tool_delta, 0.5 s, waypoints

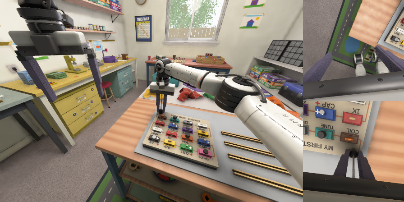R 57 369 492, 0 100 0, -96 0 30, 24. L -236 153 284, 0 100 0, 97 0 22, 128. Base. Camera 430, 0 53 85, 100 0 0

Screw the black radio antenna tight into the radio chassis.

R500500500500500631495 B500500500
